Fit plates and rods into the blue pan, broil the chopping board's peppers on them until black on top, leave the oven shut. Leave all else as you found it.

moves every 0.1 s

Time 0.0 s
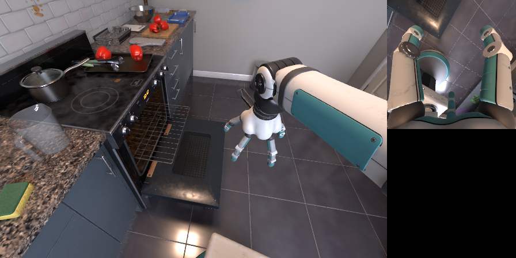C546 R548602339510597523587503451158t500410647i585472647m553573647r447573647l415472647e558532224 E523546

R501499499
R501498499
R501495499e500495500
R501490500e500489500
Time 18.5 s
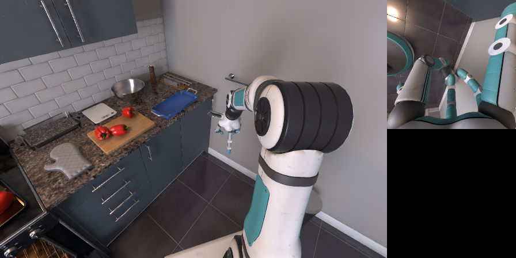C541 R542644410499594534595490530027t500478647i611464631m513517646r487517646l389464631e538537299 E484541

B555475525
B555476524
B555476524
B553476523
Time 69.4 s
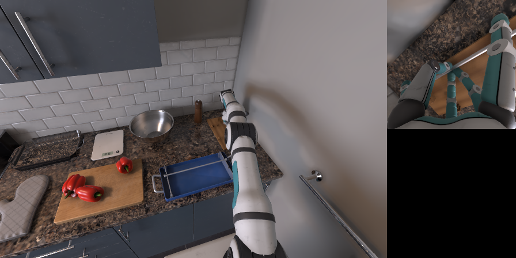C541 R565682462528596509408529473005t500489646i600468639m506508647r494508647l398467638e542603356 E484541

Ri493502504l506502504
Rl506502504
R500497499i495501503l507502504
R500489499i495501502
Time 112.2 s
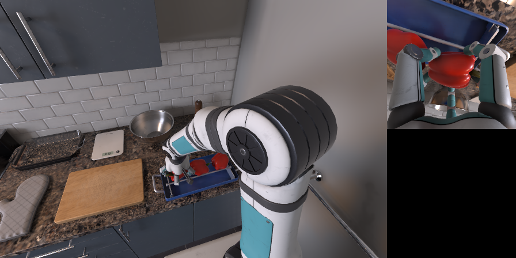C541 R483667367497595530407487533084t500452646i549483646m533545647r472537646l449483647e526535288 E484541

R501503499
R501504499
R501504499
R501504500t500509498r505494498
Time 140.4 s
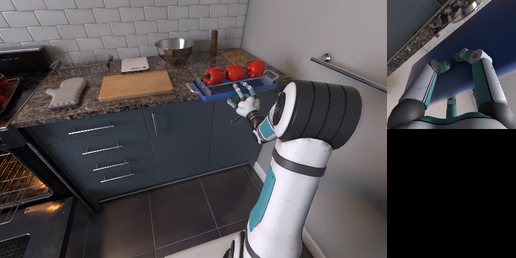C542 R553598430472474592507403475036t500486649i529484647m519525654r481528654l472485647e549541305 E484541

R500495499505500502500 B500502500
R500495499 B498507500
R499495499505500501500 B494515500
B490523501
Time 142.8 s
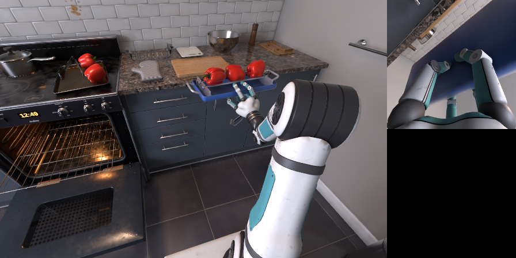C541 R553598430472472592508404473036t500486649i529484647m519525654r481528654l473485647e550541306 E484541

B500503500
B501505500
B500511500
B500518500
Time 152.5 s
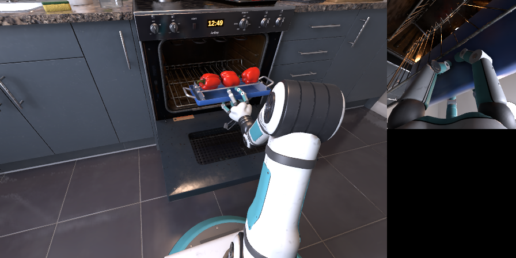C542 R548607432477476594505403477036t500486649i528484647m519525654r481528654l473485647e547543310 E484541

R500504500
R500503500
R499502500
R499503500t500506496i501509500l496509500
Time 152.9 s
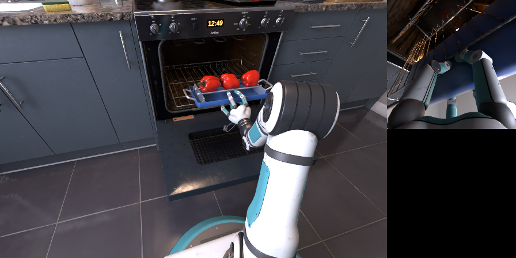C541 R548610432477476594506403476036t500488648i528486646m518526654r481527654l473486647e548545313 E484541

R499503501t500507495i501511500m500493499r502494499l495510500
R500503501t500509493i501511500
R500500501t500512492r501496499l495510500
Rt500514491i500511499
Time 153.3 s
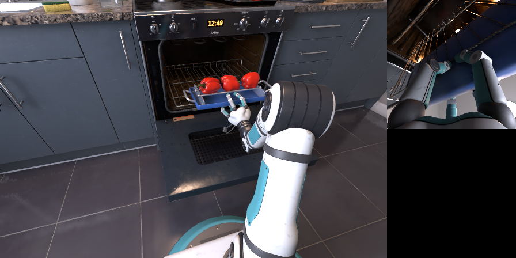C541 R548613432477475594506403476032t500488647i528486647m518523653r482525654l472486646e548546315 E484541

Rt500516491i500511499l496510500
hold
Rt500502501i502505500m506508501r493509501l499505501
R500496500t500503501i503508500m504505499r496505499l498508501
Rt500505501i504510500m504505499r495505499l498511501
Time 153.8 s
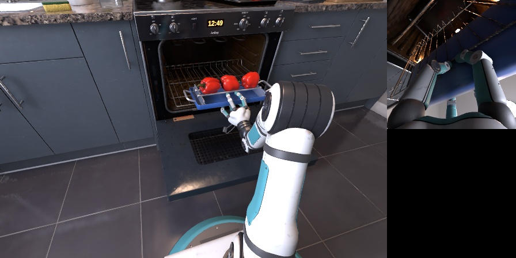C541 R548613432477475594506403475040t500488648i529488647m521529653r478530654l472487647e548546315 E484541

Rt500507499m504505499r496505499
Rt500507497i502511499m504505499r496506499l498511500
Rt500506495i502511499m504505499r496506499l497511499
Rt500503494i501511498m504505498r496506498l497510497
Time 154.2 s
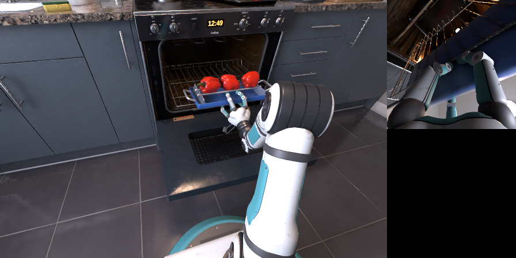C541 R548613433477474594506403475047t500492647i529491647m525535652r474536652l472491647e548546316 E484541

hold
Rt500497501i500499501m507510500r494508500l499500500
Rt500495503i499499501m507509500l500499500
Rt500496504l501500501
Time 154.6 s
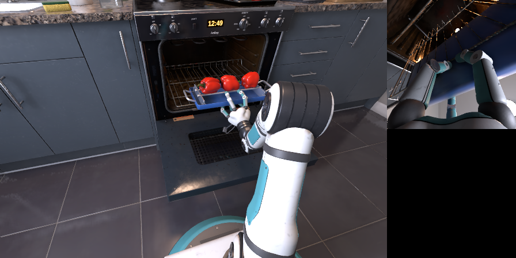C541 R548613432477474594506404474064t500487648i529486647m532543651r469543652l470486647e548546316 E484541

Rt500502501i500505501m502503500l501505500
Rt500507499i500510500l502511500
Rt500510497i499512499l503513499
R500497501
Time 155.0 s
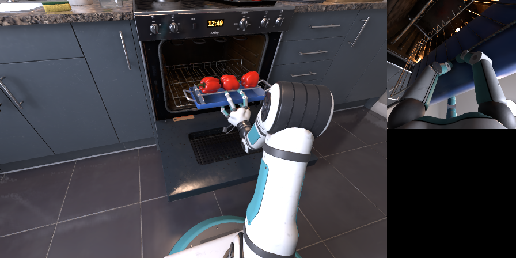C541 R548613432477474594506403475064t500490648i529489648m533545651r468544652l471489648e548546316 E484541

R500500500t500501498i500502499l500502499
R500502500t500498497i500502498l500502498
R500504498500500500500t500494498i501502498l499502498
R501505495498500499500t500497497i501505498l499505498
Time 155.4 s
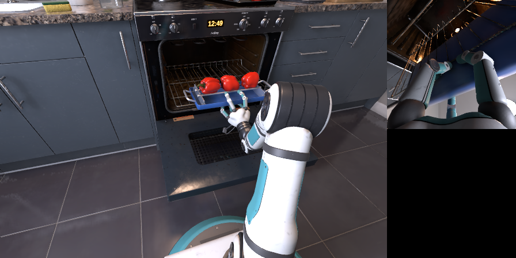C541 R548614432477474594506404474066t500487646i529491646m533545651r468544652l471491646e548547317 E484541

R504504488494500499500t500500499i501505498l499505498
R507504481488500497500t500503501i500501500m500500499r500500499l500501500
R508502476486499496500i499498501m501501498r498503498l501498501
R507499480489499497500i499497502m502503498r496505498
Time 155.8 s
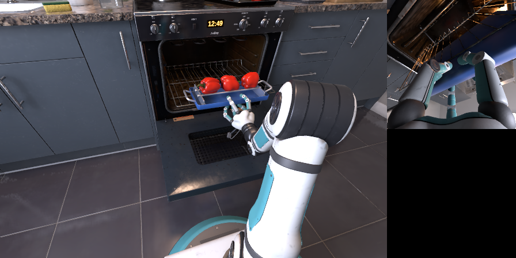C541 R551615425476489596502401490066t500489646i530492646m533545650r467545651l470492646e548542307 E484541

R504499490m502503497r497504497l501498501
Rm501501498
Rt500501500m500500498
Rr501498498
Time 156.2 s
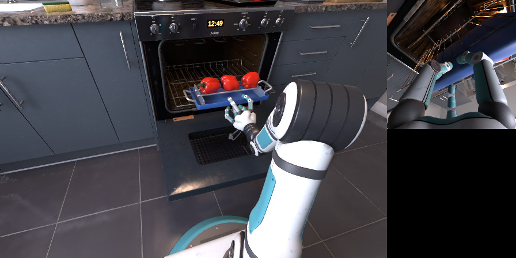C541 R551616423476492597501400492069t500490647i529491647m534547648r465548648l471491647e548540304 E484541

R502500495498500500500
R506501483493499499500
R508504476489499497500
R506509483490499497500
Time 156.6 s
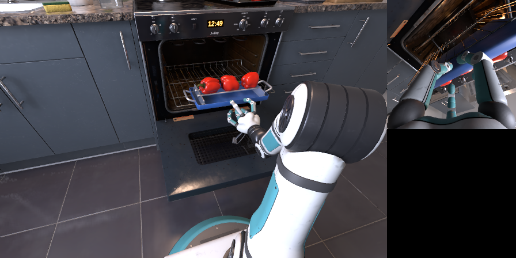C541 R554618417475503597499400503067t500490646i529491647m534547647r466546647l471491647e547537297 E484541

R502512493493500498500
R500508498496500499500
R500502499
hold
hold
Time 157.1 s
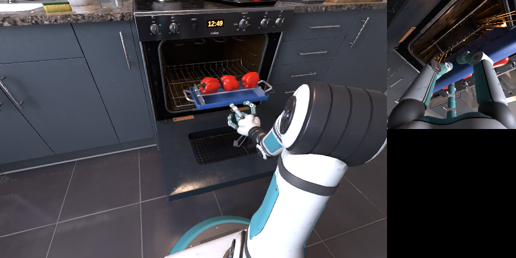C541 R554621416474509596497400508067t500490646i529491647m534547647r466546647l471491647e547537295 E484541

R499499504
R498499509
R497499512
R496499513
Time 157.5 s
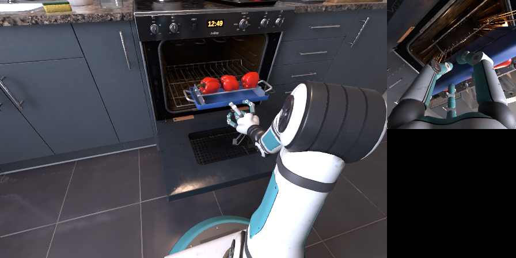C541 R553621419475509596498400508067t500490646i529491647m534547647r466546647l471491647e547537297 E484541

R494499518m499500499
R493499524m499499499r501501500
R491499528
R490499530r501502500
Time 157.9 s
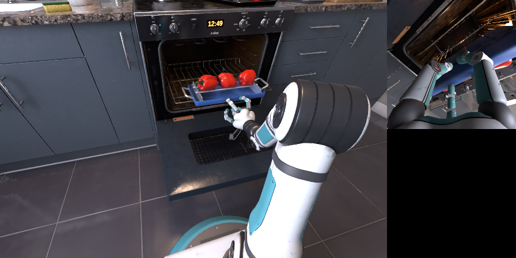C541 R551621428475508596498400508066t500490646i529491647m533546646r466546646l471491647e547539303 E484541

R490499532m500501500r502502500
R490499532
R489499531r503502501
R489499531
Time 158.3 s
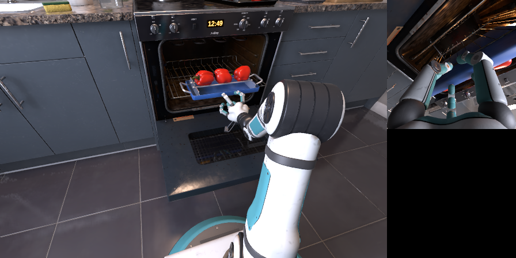C541 R547621441475508596498400508067t500490646i529491647m533546646r466547646l471491647e546543311 E484541

R490499531r503501502
R490499531r503500502
R490498531r503499501
R490498531r502497500
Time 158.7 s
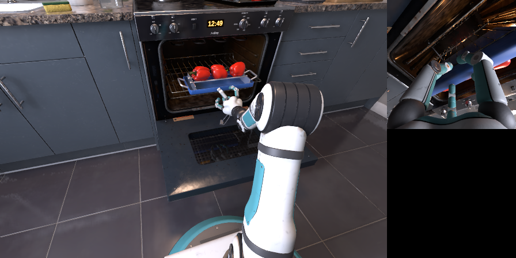C541 R542621455475508596498400508067t500490646i529491647m533546646r467547648l471491647e545548319 E484541

R490499531r501497499
R490499530r499497498
R491499528r498497498
R492499524r497498498
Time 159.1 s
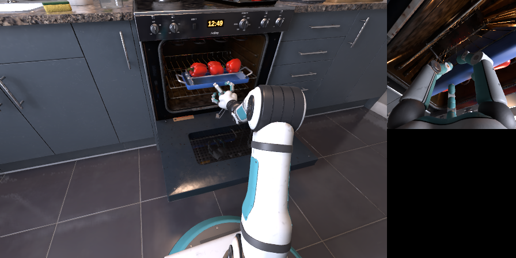C541 R538621467475508596498400508065t500490646i529491647m533546646r467545646l471491647e544553327 E484541

R494500519m502500501
R496499514m504499502r500502501
R497499511m505499502
R497499510m506499502
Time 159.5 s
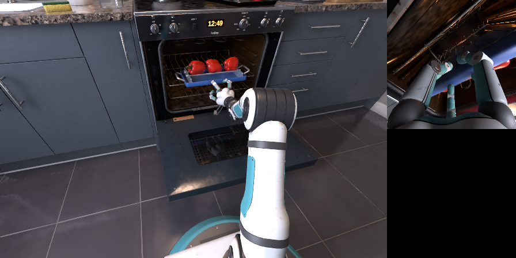C541 R536621474474508596498400508066t500490646i529491647m533546647r465545646l471491647e544557331 E484541

R497499510m506499501r501501501
R497498510m504499500
R497499510m502501499
R496499510m499502498
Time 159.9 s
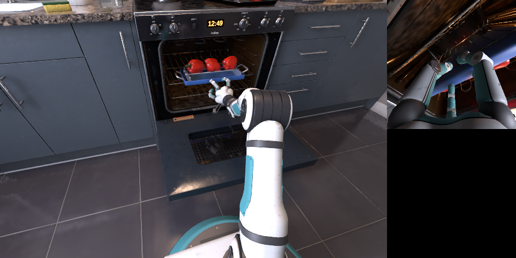C541 R535621478474508596498400508068t500490646i529491647m537545647r466546647l471491647e543559333 E484541

R496499512m496504497
R496499515m496501499r501499500
R495499520r502500500
R494499523m500499501r503499500
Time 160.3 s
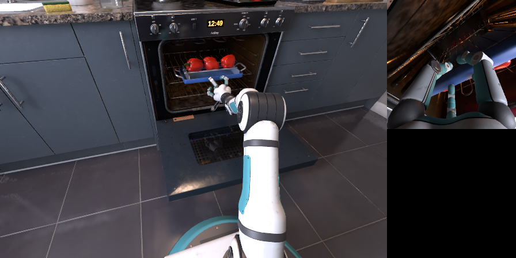C541 R534621485475508596498400508067t500490646i529491647m533547645r466546646l471491647e542564337 E484541

R493499524m500499501r503500501
R493499524m500497502
R493499524m500496503
R493499525m499495503r500500501
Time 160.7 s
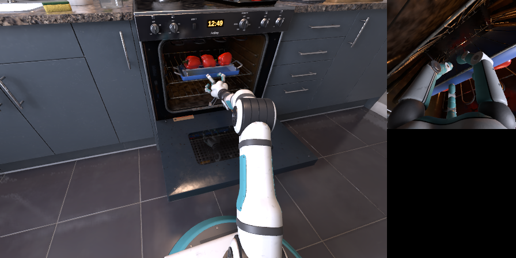C541 R531621495474508596498400508067t500490646i529491647m534547647r468546647l471491647e541571343 E484541

R494499525m498495502r499500501
R494500524m497495500r497501500
R494499523m498498498r495501499
R494499522m500503497r494501498
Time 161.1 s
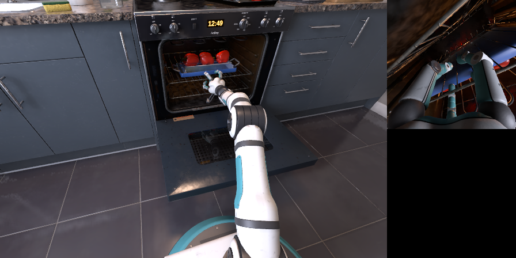C541 R528621506474508596498400508064t500490646i529491647m532543648r467546647l471491647e540581349 E484541

R495499518m502506497
R496499512m503507497
R499498504m505508498r499500500
R501498497
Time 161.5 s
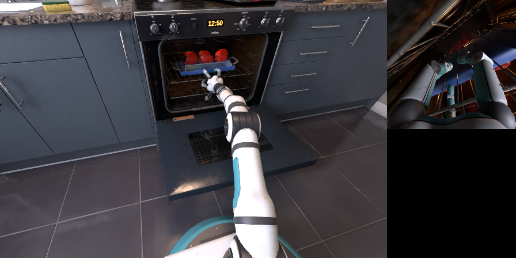C541 R527621511475508596498400508070t500490646i529491647m534549644r463547645l471491647e540588352 E484541

R503499490m500497502r504500502
R503498487r504499501
R502498490
hold
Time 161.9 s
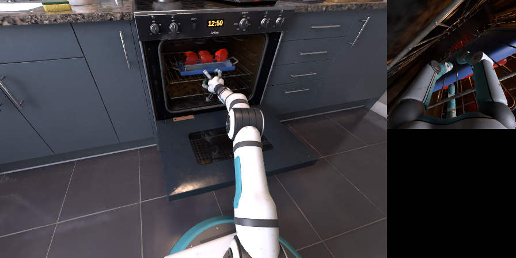C541 R528621507475508596498400508068t500490646i529491647m535547646r466546647l471491647e540583350 E484541

hold
hold
R504498484
R509499468
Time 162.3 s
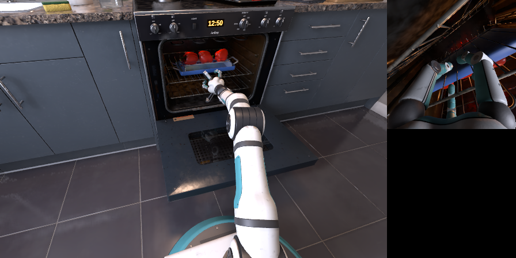C542 R528621504474509596498400508067t500490646i529491647m534546646r466546647l471491647e540580348 E484541

R515499454499500501500
R519505447
R525510445498500499500
R528516447497499499500
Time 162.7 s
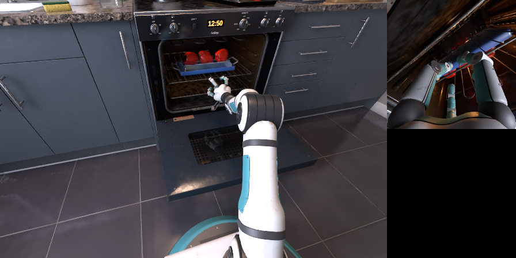C541 R536623483475510596498401510067t500490646i529491647m534546646r466546647l471491647e544563337 E484541

R530518448496499499500
R530519448496500499500
R530520448497500499500
R531521449497500499500
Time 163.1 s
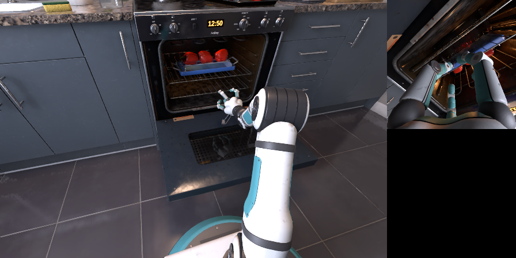C541 R549632461475515596496401515067t500490646i529491647m534546646r466546647l471491647e549554327 E484541

R531520449496499499500
R531519449496499499500
R530519450496500499500
R528519452496500499500
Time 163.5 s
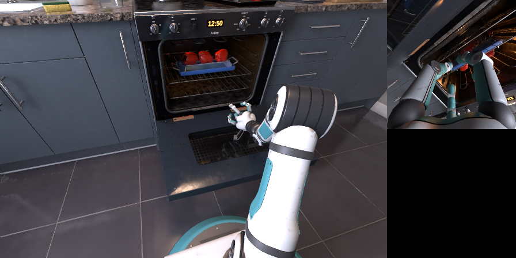C541 R562641440475521594495402520067t500490646i529491647m534546646r466546647l471491647e555550319 E484541

R524516460
R518512470498500500500
R509506484
R503501495
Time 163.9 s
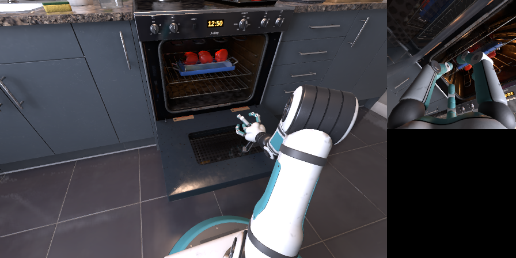C541 R569646427475524594495403523067t500490646i529491647m534546646r466546647l471491647e559548315 E484541

hold
hold
hold
B494499500
B483498499
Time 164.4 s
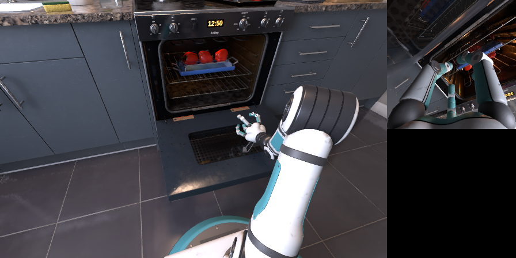C541 R570647427475524594494403524067t500490646i529491647m534546646r466546647l471491647e559548315 E484541

B470497499
B459496499
B451494499
B444493498
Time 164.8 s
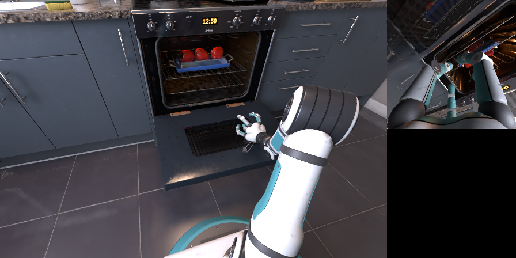C541 R570646427475524594495403524067t500490646i529491647m534546646r466546647l471491647e559548315 E484541

B438493497
B435493497
B436493498
B438493498
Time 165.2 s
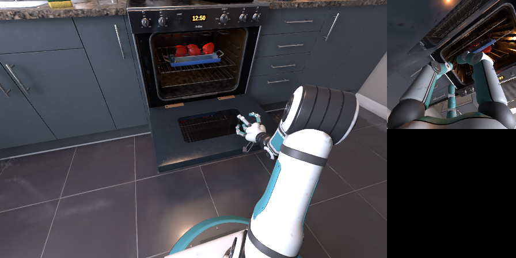C541 R570646427475524594495403524067t500490646i529491647m534546646r466546647l471491647e559548315 E484541

B442494498
B449495498
B458496499
B468496499
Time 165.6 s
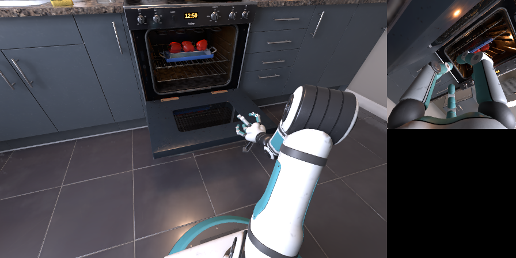C541 R570646427475524594495403523067t500490646i529491647m534546646r466546647l471491647e559548316 E484541

B479497499
B491499499
hold
hold
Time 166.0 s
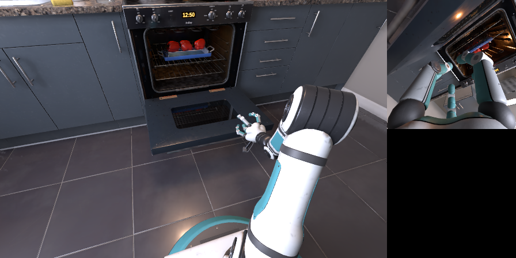C541 R570646427475524594495403524067t500490646i529491647m534546646r466546647l471491647e559548315 E484541

hold
hold
R495508497
R489519493
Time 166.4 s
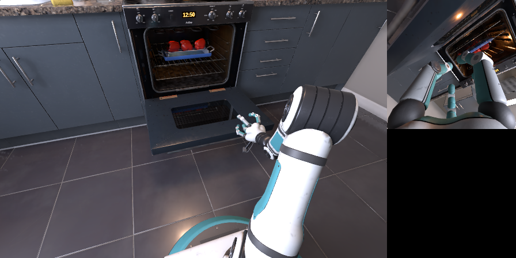C541 R569648426475524594494403524067t500490646i529491647m534546646r466546647l471491647e559549316 E484541

R483530490499499499500
R480536490
R481540492500499500500
R485543494
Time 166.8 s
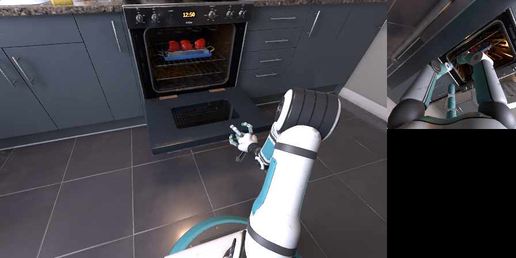C541 R561663423474525593493403524067t500490646i529491647m534546646r466546647l471491647e560555325 E484541

R490545499
R494546504501500500500
R496546507502500500500
R497545508
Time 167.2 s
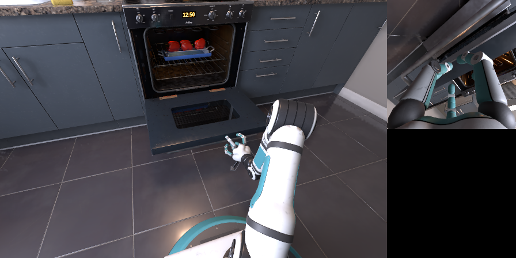C541 R558683424474524593493403523067t500490646i529491647m534546646r466546647l471491647e564571338 E484541

R496541513503500501500
R494535519505500501500
R493524523506500501500
R493513526506500502500
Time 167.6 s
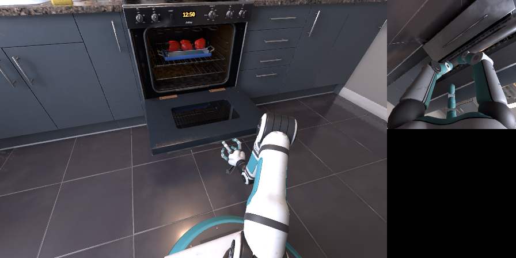C541 R555699432473517595495402517067t500490646i529491647m534546646r466546647l471491647e564589348 E484541

R493507526505500502500
R492505525504500501500
R493502523503500501500
R494501521502500501500
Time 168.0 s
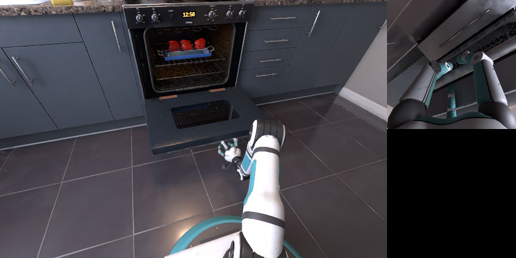C541 R552701443473511596497401510067t500490646i529491647m534546646r466546647l471491647e561598352 E484541

R495500519502500500500
R496500517
R497500510
hold
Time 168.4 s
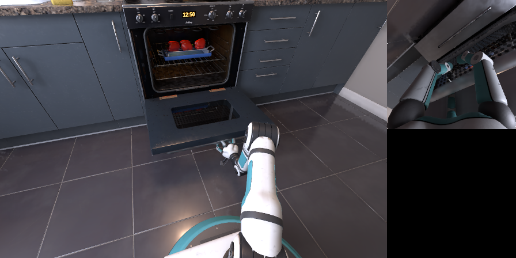C541 R550702450472509596497400508067t500490646i529491647m534546646r466546647l471491647e558601354 E484541

hold
hold
R500492499501500501500t500497500i498500500m499499500r501499500l502500500
R500485499i495501500m497496500r503496500l505501500
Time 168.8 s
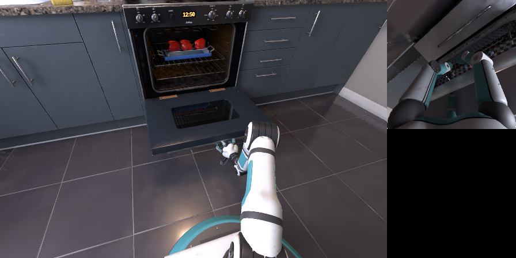C541 R550700449472508596498400508066t500489646i528491647m534545646r467545647l472491647e558600354 E484541

R501478500i491502500m495493500r505493500l508503500
R501470501501501500500i489503500m493493500r507492500l510503500
R500462501501501500500i488504500m492493500r507492500l511504500
R499458501501500501500i494502500m492492500r507492500l511503500
